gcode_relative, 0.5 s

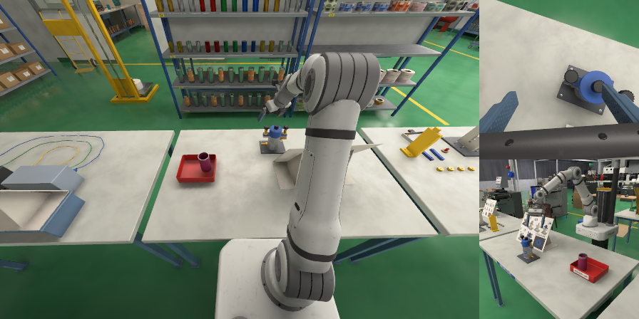R 717 -6 1131, 41 22 -88, 45 -89 -1, 110. Base. Head 0 49. Camera 2 150 1604, 66 0 -75, 0 -100 0

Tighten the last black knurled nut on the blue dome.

G91 G1 X-14.4 Y0.5 Z15.2 A2.4 B-5.9 C3.0 S110.0
